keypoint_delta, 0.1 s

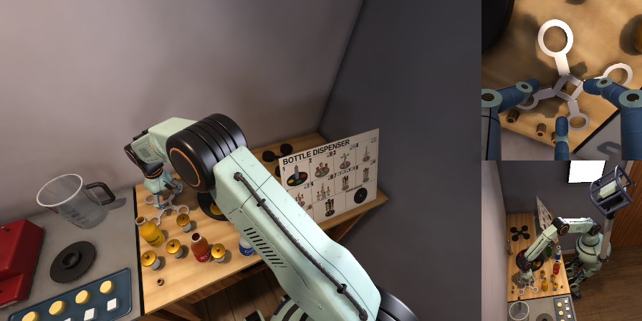R -288 654 412, 0 100 0, -91 0 -42, 60, tips 0 -38 147, 33 19 146, -33 19 147. Base. Camera 712, 0 73 68, 100 0 0

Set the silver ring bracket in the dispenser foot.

R502513499498501502498500502t500500500i500500500m500500500 B500500500
